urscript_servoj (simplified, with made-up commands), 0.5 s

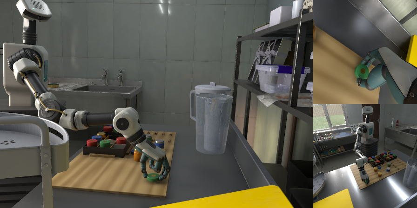R joints 37 41 58 36 -61 -3, 550 -602 833, 0 0 -100, 95 -31 0, 40, tips 15 17 124, 24 72 125, 6 71 125, -10 41 58, -21 40 53. Torso joints 317. Base. Camera 370 -1476 1253, 20 96 -18, 98 -19 3
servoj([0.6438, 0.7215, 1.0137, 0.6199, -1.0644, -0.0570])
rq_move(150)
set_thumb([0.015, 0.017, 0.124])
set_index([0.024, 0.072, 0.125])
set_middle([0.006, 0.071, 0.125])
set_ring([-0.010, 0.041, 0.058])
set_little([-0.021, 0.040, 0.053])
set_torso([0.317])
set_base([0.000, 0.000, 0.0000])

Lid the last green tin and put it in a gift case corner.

servoj([0.5624, 0.7103, 1.3898, 0.5727, -1.2893, 0.1192])
rq_move(189)
set_thumb([0.016, 0.032, 0.122])
set_index([0.024, 0.066, 0.124])
set_middle([0.006, 0.064, 0.123])
set_ring([-0.011, 0.042, 0.056])
set_little([-0.021, 0.041, 0.051])
set_base([0.000, 0.000, -0.0001])
